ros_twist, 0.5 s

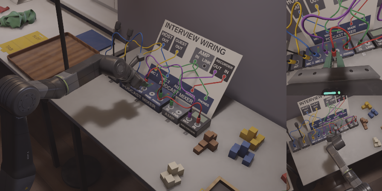R 703 -6 129, 72 -3 -70, -16 -98 -12, 13. Base. Camera -89 -744 974, 56 52 -65, 70 -71 4

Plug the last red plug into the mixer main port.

twist: {linear: {x: 0.061, y: -0.015, z: -0.035}, angular: {x: -0.26, y: -0.41, z: 0.26}}
gripper: {position: 0.000}
cmd_vel: {linear: {x: 0.000, y: 0.000}, angular: {z: 0.000}}
